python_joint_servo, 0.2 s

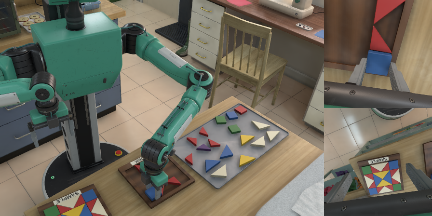R joints 105 56 -86 126 -74 98 -109, 443 -235 1041, 0 0 -100, 0 100 0, 110. L joints 83 18 -94 78 85 -82 -21, 649 38 819, -1 0 -100, 99 13 -1, 45. Torso joints 573. Base. Camera 1350 -375 1853, -67 41 -62, 50 86 4
right.servo_j([1.829, 0.986, -1.508, 2.195, -1.292, 1.710, -1.908])
right.gripper.move(0.110)
left.servo_j([1.443, 0.306, -1.646, 1.369, 1.476, -1.437, -0.371])
left.gripper.move(0.045)
torso.move(0.573)
base.move(0.000, 0.000, 0.000)

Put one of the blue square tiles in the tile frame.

left.servo_j([1.437, 0.305, -1.648, 1.365, 1.471, -1.433, -0.372])
left.gripper.move(0.039)
